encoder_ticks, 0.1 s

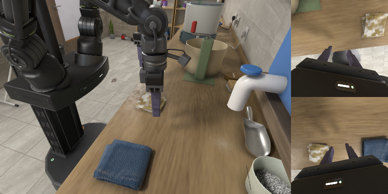R joints -11 26 -7 95 -19 57 2, 555 -191 960, 9 2 -100, 21 -98 0, 46. L joints -79 14 -63 123 -8 50 0, 418 110 977, 10 -4 -99, -34 -94 0, 60. Torso joints 543. Camera 648 -600 1296, -25 78 -58, 95 32 2
1923,2341,1971,3128,1828,2701,2072,46,1149,2212,1328,3451,1960,2614,2054,60,543

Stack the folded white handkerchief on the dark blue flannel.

1934,2336,2007,3152,1822,2682,1953,46,1150,2212,1328,3451,1960,2614,2053,60,543
